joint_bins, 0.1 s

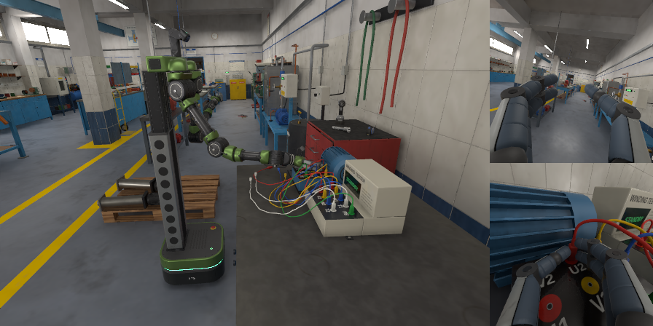R joints 26 27 64 66 -37 16, 796 -523 1038, 84 -53 -12, -50 -84 21, 5, tips 0 -9 144, 12 13 147, -12 12 147. L joints 70 -8 136 -141 18 -134, 206 691 1328, -18 89 42, 98 15 11, 40, tips 0 29 146, 12 -28 147, -12 -28 146. Torso joints 681. Base. Camera 336 -1722 1531, 5 94 -35, 100 -7 -3

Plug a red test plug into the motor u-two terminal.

128 128 128 128 128 128 0 128 124 130 128 131 129 128 131 129 128 128 128 129 128 127 81 128 128 128 128 128 128 128 128 128 128 128 128 128
